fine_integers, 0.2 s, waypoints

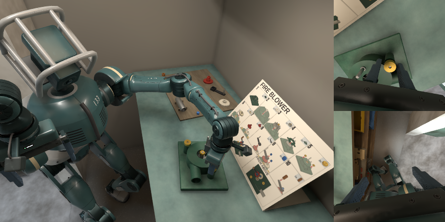R 277 -221 303, -1 0 -100, -35 -94 0, 110. L 587 157 86, -1 0 -100, 2 -100 0, 39. Base. Camera 670 -288 733, -41 62 -67, 83 55 1
27712,-22061,30321,-30913,5590,105,11000,58666,15747,8562,31371,338,-135,3899,0,0,0

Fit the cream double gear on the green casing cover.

27712,-22067,30320,-30911,5591,108,11000,58667,15744,9661,31377,360,-139,3899,1,-7,-1
